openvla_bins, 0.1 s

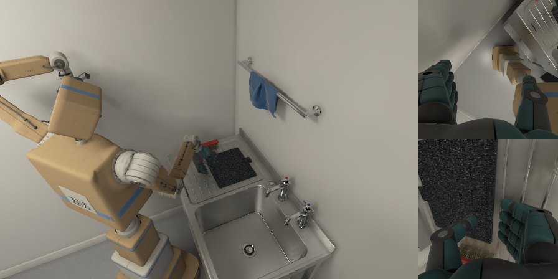R -3 166 1564, 38 61 69, -85 52 1, 52, tips 0 -41 180, 43 37 183, 14 37 183, -14 37 183, -43 37 183. L -660 -153 1227, 7 75 66, 91 23 -35, 156, tips 0 97 180, 43 -93 183, 14 -93 183, -14 -93 183, -43 -93 183. Camera 2098, -7 -75 -66

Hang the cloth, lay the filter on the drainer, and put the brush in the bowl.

126 129 127 128 127 130 86 128 128 128 128 128 128 128 128 128 128 128 128 128 128 128 128 128 128 128 128 128 255 128 128 128 128 128 128 128 128 128 128 128 128 128 128 128
